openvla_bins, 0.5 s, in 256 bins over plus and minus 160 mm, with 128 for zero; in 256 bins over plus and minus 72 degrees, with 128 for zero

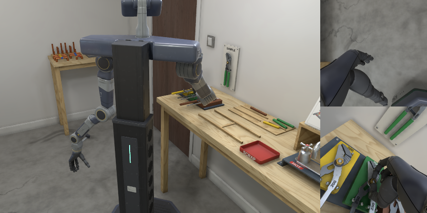R 269 -86 1940, 4 90 43, 89 -22 39, 3, tips 15 34 107, 21 58 108, 7 45 63, -10 43 56, -22 42 51. L -506 399 1832, 42 89 16, 79 -28 -55, 96, tips 15 12 123, 21 -106 124, 4 -106 125, -13 -107 122, -28 -104 102. Base. Camera 1612, 0 -91 -41

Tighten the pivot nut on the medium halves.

129 106 118 128 124 126 30 124 116 132 126 140 132 128 128 129 128 128 129 128 128 128 128 128 128 128 128 128 255 128 128 128 128 128 128 128 128 128 128 128 128 128 128 128 128 128 128
